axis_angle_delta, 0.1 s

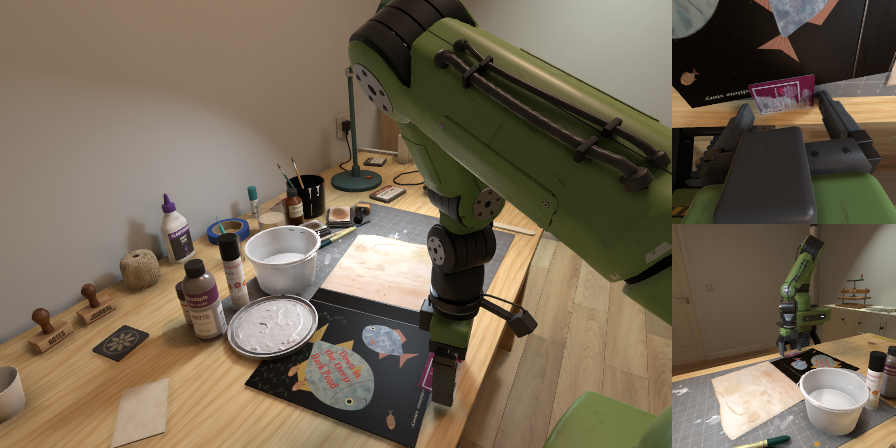R 266 -198 19, -2 0 -100, 15 -99 0, 94. Camera 155 232 499, 52 -72 -46, -83 -56 -6

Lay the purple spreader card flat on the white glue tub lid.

position: 0.0 0.0 -0.4; rotation: -0.18 -0.98 0.07 0.1
